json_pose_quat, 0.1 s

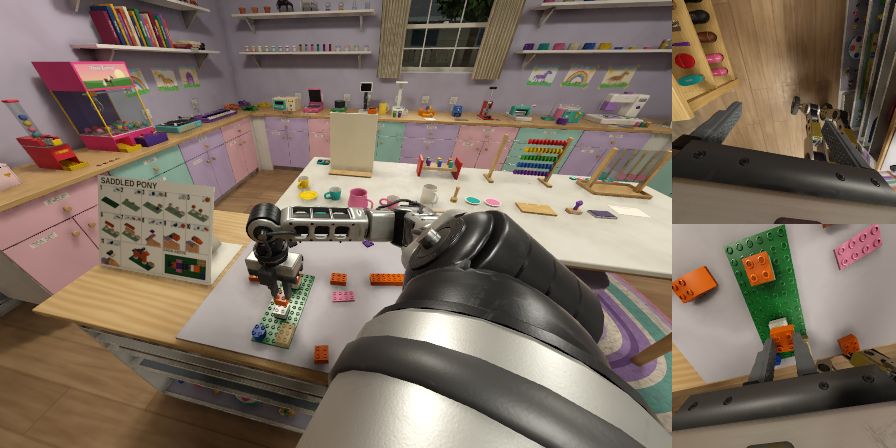R 382 -297 105, 0 0 -100, -95 -31 1, 24. L 352 395 377, 0 0 -100, 0 -100 0, 110. Base. Head -58 36. Camera 87 -74 561, 43 -69 -59, -85 -53 0
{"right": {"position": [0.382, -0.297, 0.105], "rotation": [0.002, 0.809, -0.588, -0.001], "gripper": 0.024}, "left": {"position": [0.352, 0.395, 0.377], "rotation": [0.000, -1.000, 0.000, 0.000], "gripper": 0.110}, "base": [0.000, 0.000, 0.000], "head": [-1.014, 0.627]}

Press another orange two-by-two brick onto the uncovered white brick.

{"right": {"position": [0.388, -0.290, 0.103], "rotation": [0.001, 0.817, -0.577, 0.000], "gripper": 0.000}, "left": {"position": [0.351, 0.395, 0.377]}, "head": [-1.012, 0.627]}
